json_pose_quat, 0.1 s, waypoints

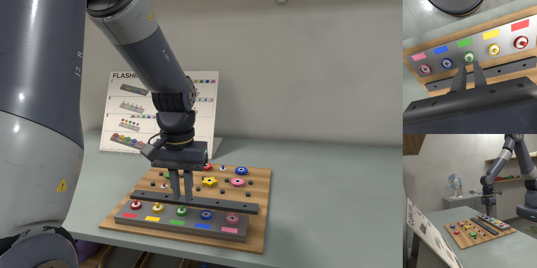R 452 -20 72, 0 0 -100, 0 100 0, 17. Base. Camera -50 -216 417, 90 26 -36, 26 -96 -5
{"arm": {"position": [0.452, -0.020, 0.072], "rotation": [0.002, 0.001, 1.000, -0.001], "gripper": 0.017}, "base": [0.000, 0.000, 0.000]}

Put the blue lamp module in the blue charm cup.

{"arm": {"position": [0.579, -0.043, 0.083], "rotation": [0.001, 0.002, 1.000, -0.001]}}
